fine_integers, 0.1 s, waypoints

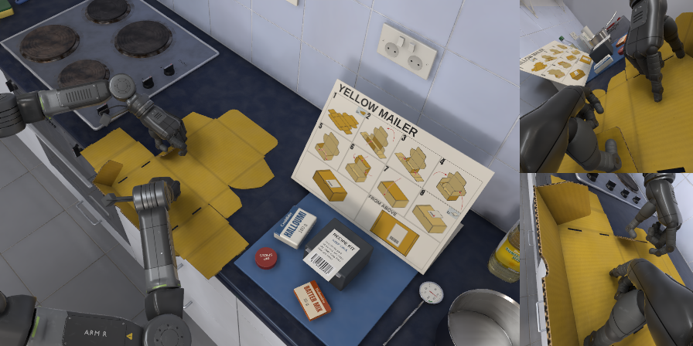R 471 -111 13, 0 0 -100, 71 70 0, 73, tips 15 -12 122, 15 108 123, 6 44 74, -10 40 66, -21 39 59. L 602 -24 44, 4 -32 -95, -15 93 -32, 28, tips 16 -17 107, 16 -77 108, 6 -44 74, -10 -40 66, -22 -39 60. Base. Camera 99 -774 1108, 46 40 -80, 67 -75 1
47074,-11117,1271,12076,28982,12,7270,1482,-1203,12235,1528,10761,12288,598,4371,7433,-997,4014,6609,-2148,3905,5939,60195,-2424,4427,-2397,30705,-5094,2817,1636,-1694,10679,1619,-7668,10783,630,-4354,7442,-968,-4019,6629,-2152,-3914,5986,0,0,0

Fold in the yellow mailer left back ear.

47071,-11110,673,11901,28891,51,5751,1269,-746,12319,1635,11079,12057,599,4328,7429,-1001,4014,6566,-2156,3859,5935,60083,-4830,1759,-2393,30582,-5206,2774,1649,-1692,10660,1615,-7689,10709,631,-4351,7380,-968,-4019,6634,-2115,-3919,5947,-3,-2,11
